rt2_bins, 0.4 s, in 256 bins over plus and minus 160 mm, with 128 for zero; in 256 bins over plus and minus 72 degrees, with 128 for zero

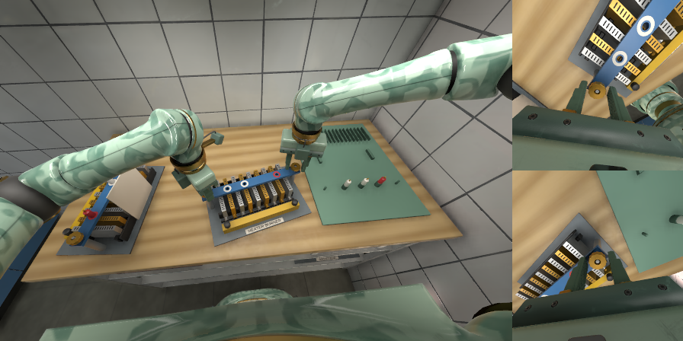R 469 -160 107, -1 0 -100, -27 -96 0, 37. L 405 109 109, 1 -1 -100, -81 -59 0, 37. Base. Camera 152 -7 517, 61 -6 -79, -10 -100 0

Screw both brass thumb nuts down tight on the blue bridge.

0 128 128 128 129 127 217 169 127 128 128 128 129 217 169 128 128 128
